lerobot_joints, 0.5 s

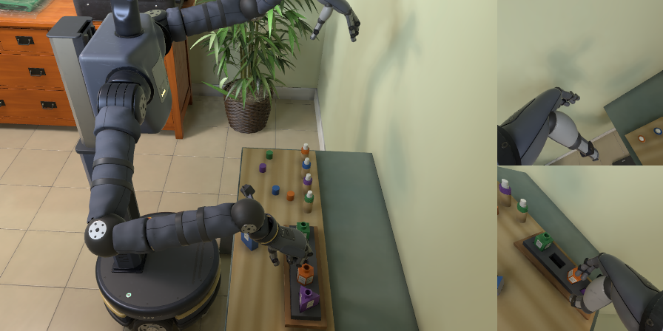R joints -1 65 11 101 70 -67 -7, 490 -482 126, 0 -1 -100, 98 21 0, 36, tips 15 21 125, 24 72 125, 6 72 125, -10 41 62, -22 40 56. L joints 98 15 -54 74 55 -106 45, 625 76 451, 0 0 -100, -100 0 0, 96, tips 15 12 123, 21 -106 124, 4 -106 125, -13 -107 122, -28 -104 102. Torso joints 692. Base. Camera 399 -1105 985, -1 75 -66, 100 3 2
{"right_j1.pos": -0.5, "right_j2.pos": 64.9, "right_j3.pos": 10.9, "right_j4.pos": 100.7, "right_j5.pos": 70.3, "right_j6.pos": -67.2, "right_j7.pos": -7.2, "right_grip.pos": 38, "right_thumb_x.pos": 14.9, "right_thumb_y.pos": 21.3, "right_thumb_z.pos": 124.5, "right_index_x.pos": 23.9, "right_index_y.pos": 72.5, "right_index_z.pos": 125.5, "right_middle_x.pos": 6.4, "right_middle_y.pos": 72.5, "right_middle_z.pos": 125.3, "right_ring_x.pos": -9.8, "right_ring_y.pos": 40.9, "right_ring_z.pos": 62.2, "right_little_x.pos": -21.9, "right_little_y.pos": 39.5, "right_little_z.pos": 56.1, "left_j1.pos": 98.4, "left_j2.pos": 14.9, "left_j3.pos": -54.0, "left_j4.pos": 74.5, "left_j5.pos": 54.6, "left_j6.pos": -106.2, "left_j7.pos": 45.5, "left_grip.pos": 100, "left_thumb_x.pos": 15.1, "left_thumb_y.pos": 12.0, "left_thumb_z.pos": 123.1, "left_index_x.pos": 21.1, "left_index_y.pos": -105.7, "left_index_z.pos": 124.2, "left_middle_x.pos": 4.0, "left_middle_y.pos": -106.2, "left_middle_z.pos": 125.3, "left_ring_x.pos": -12.5, "left_ring_y.pos": -106.9, "left_ring_z.pos": 121.5, "left_little_x.pos": -28.1, "left_little_y.pos": -104.4, "left_little_z.pos": 102.2, "t1.pos": 692.2, "forward.pos": 0.0, "left.pos": 0.0, "turn_left.pos": 0.0}

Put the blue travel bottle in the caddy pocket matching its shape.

{"right_j1.pos": -15.9, "right_j2.pos": 60.8, "right_j3.pos": 21.1, "right_j4.pos": 117.6, "right_j5.pos": 76.1, "right_j6.pos": -69.4, "right_j7.pos": -16.2, "right_grip.pos": 37, "right_thumb_x.pos": 15.1, "right_thumb_y.pos": 21.6, "right_thumb_z.pos": 124.5, "right_index_x.pos": 23.8, "right_index_y.pos": 72.4, "right_index_z.pos": 125.5, "right_middle_x.pos": 6.6, "right_middle_y.pos": 72.9, "right_middle_z.pos": 125.3, "right_ring_x.pos": -9.8, "right_ring_y.pos": 41.1, "right_ring_z.pos": 65.1, "right_little_x.pos": -21.5, "right_little_y.pos": 39.5, "right_little_z.pos": 59.1, "left_j1.pos": 98.4, "left_j2.pos": 14.9, "left_j3.pos": -54.0, "left_j4.pos": 74.5, "left_j5.pos": 54.6, "left_j6.pos": -106.2, "left_j7.pos": 45.5, "left_grip.pos": 100, "left_thumb_x.pos": 15.1, "left_thumb_y.pos": 12.0, "left_thumb_z.pos": 123.1, "left_index_x.pos": 21.1, "left_index_y.pos": -105.7, "left_index_z.pos": 124.2, "left_middle_x.pos": 4.0, "left_middle_y.pos": -106.2, "left_middle_z.pos": 125.3, "left_ring_x.pos": -12.5, "left_ring_y.pos": -106.9, "left_ring_z.pos": 121.5, "left_little_x.pos": -28.1, "left_little_y.pos": -104.4, "left_little_z.pos": 102.2, "t1.pos": 692.2, "forward.pos": 0.1, "left.pos": 0.0, "turn_left.pos": 0.0}
